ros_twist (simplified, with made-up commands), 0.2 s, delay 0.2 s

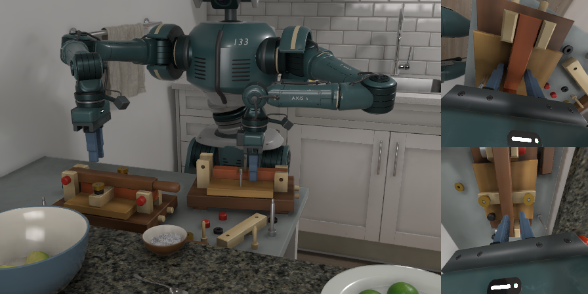R 568 -162 166, 0 1 -100, 98 18 0, 21. L 342 164 76, 0 0 -100, 98 18 0, 44. Base. Camera 1507 474 543, -90 -31 -31, -32 95 -1

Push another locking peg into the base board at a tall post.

right_twist: {linear: {x: 0.000, y: 0.000, z: 0.000}, angular: {x: 0.00, y: 0.00, z: 0.00}}
right_gripper: {position: 0.021}
left_twist: {linear: {x: 0.052, y: 0.014, z: 0.124}, angular: {x: 0.00, y: 0.01, z: 0.09}}
left_gripper: {position: 0.027}
cmd_vel: {linear: {x: 0.000, y: 0.000}, angular: {z: 0.00}}
